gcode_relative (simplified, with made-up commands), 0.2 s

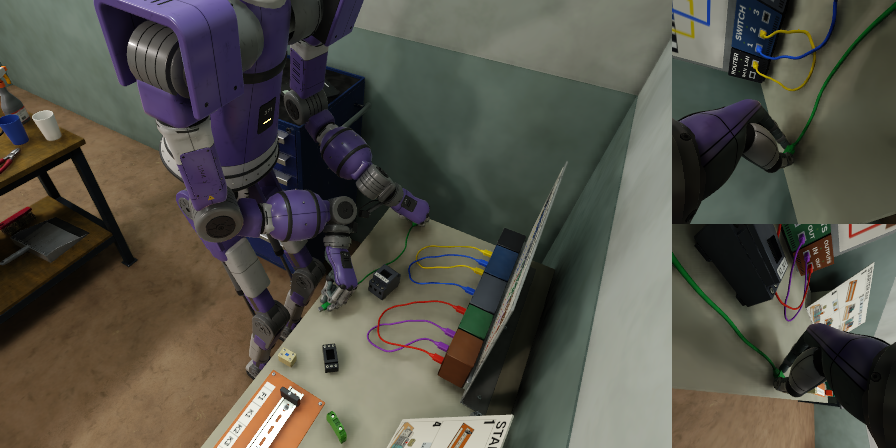R 256 -91 684, -23 -53 -82, 92 -40 0, 2, tips 15 34 124, 16 60 125, 6 43 74, -10 40 66. L 321 285 684, -1 57 -82, -100 -2 0, 1, tips 15 -35 124, 17 -58 126, 7 -44 72, -10 -40 63. Base. Camera 562 -591 1526, -36 62 -70, 85 52 2

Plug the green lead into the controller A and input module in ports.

T1 G91 G1 X0.1 Y0.1 Z9.2 A0.0 B0.0 C0.0 S0.4
T1 M100 (thumb) 1.0 11.0 -3.6
T1 M100 (index) 2.1 -9.7 -2.8
T1 M100 (middle) 0.0 0.0 -3.0
T1 M100 (ring) 0.0 -0.1 -2.2
T2 G91 G1 X0.0 Y-0.1 Z8.9 A0.0 B0.0 C0.0 S0.0
T2 M100 (middle) 0.0 -0.1 -2.7
T2 M100 (ring) 0.0 -0.3 -2.7
